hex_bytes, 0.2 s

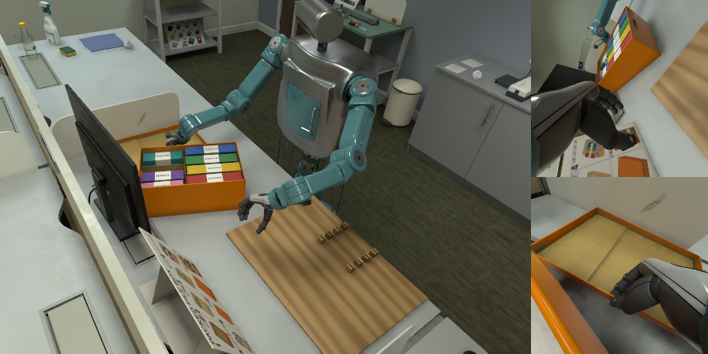R -348 1086 1340, -17 91 -39, -51 26 82, 0, tips 15 39 124, 21 51 124, 3 54 125. L 19 910 834, -31 92 -25, 66 2 -75, 55, tips 15 -12 124, 21 -82 125, 4 -82 125. Base. Camera 1862, 4 65 76, 100 -7 0

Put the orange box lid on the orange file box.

8537E27258F77F685DFFF8008008008008008008008008008008008008008008006C7800800800800800800800800800800800800
